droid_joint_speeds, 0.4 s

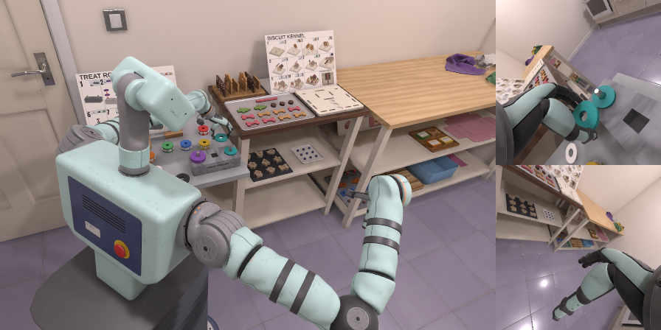R joints -10 83 41 109 110 -90 39, 430 -499 267, 0 0 -100, 100 0 0, 81, tips 13 -10 103, 18 89 104, 3 90 105. L joints 63 41 -34 73 88 -77 9, 652 165 110, 0 -1 -100, -73 68 0, 51, tips 13 -7 105, 20 -71 105, 5 -71 105. Torso joints 189. Base. Camera -288 -478 942, 67 35 -65, 52 -85 8

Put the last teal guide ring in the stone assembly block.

[0.00, 0.00, 0.00, 0.01, 0.00, 0.00, 0.01, 0.00, 0.000, 0.000, 0.000, 0.000, 0.000, 0.000, 0.000, 0.000, 0.000, 0.13, -0.15, -0.05, -0.22, -0.14, 0.06, 0.07, 0.55, 0.000, 0.000, 0.000, 0.000, 0.000, 0.000, 0.000, 0.000, 0.000, 0.000, 0.000, 0.000, 0.000]
